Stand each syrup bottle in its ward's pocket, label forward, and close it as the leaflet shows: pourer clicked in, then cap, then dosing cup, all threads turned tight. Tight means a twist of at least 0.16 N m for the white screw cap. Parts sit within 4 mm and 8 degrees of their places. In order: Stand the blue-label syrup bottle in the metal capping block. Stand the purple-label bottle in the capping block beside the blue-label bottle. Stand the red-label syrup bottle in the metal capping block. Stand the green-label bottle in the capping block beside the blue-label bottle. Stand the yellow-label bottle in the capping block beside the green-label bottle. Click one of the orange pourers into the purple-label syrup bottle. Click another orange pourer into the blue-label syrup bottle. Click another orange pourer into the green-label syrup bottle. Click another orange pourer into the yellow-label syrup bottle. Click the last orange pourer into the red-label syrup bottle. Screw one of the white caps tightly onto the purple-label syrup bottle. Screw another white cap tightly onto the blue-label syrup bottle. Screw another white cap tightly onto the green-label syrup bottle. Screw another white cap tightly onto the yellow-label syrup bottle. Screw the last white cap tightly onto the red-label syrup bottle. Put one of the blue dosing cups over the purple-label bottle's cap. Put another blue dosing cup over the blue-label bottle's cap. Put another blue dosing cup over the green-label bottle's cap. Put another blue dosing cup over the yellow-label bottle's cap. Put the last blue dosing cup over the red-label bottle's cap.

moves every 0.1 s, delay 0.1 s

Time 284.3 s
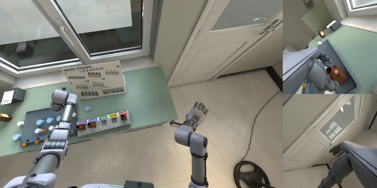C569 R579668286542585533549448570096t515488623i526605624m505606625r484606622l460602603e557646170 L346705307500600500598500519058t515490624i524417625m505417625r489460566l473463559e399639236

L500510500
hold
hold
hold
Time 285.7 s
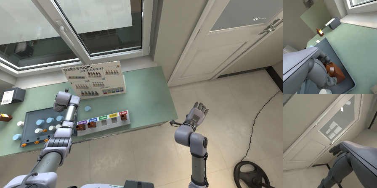C569 R579668286542585533549449570096t515488623i526605624m505606625r484606622l460602603e558646170 L346711307500600500598500519037t515479624i523427626m505427625r489460564l473463557e401639238

Li499516496m500516495r500500497l500500498
Ll500500498
Lr500500497l500500498
L500498500l500499498
L500489500r500499497l500499498
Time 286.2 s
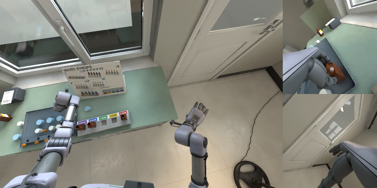C569 R579668286542585533549449570096t515488623i526605624m505606625r484606622l460602603e558646170 L346711307500600500598500519036t515479624i523427625m505427625r489460560l473463554e401639238

L501479500500502500500
L509473497500513500500
L521474494500526500500r500499498l500499499
L531483490500537500500
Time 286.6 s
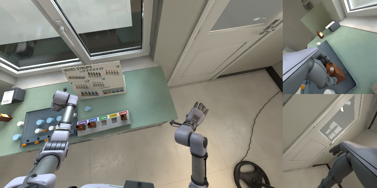C569 R579668286542585533549449570096t515488623i526605624m505606625r484606622l460602603e558646170 L348703307500600500599500512036t515479624i523427625m505428625r488459557l473462553e398639232

L536492490500544500500
L537496490500547499500r500499499l500499499
L538497491500547499500
L538497491500547499500
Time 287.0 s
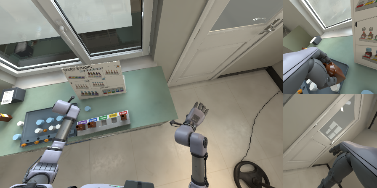C569 R579668286542585533549449570096t515488623i526605624m505606625r484606622l460602603e558646170 L362698303499600500588501453036t515479624i523427625m505428625r488458556l472461552e391637209

L538497490500548499500
L537497490500547499500
L537497491500547499500
L538497491500548499500
